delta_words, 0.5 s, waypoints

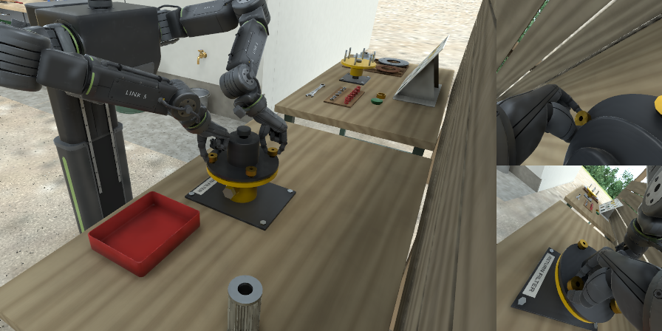R -75 436 772, 0 100 0, 69 0 73, 11, tips 13 23 104, 13 56 105, 6 38 53, -8 35 48, -18 35 43. L 82 436 814, 0 100 0, -100 0 2, 11, tips 11 -23 104, 12 -57 105, 6 -37 53, -9 -35 47, -18 -36 42. Base. Camera 572, 2 51 86, 100 -4 0

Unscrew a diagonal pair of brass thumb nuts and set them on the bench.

R near 1 cw 49 open 5t500497500i500504500m500500501r500500500l500500500 L left 1 up 1 near 1 cw 50 open 5t500503500i500497500m500500501r500500500l500500500
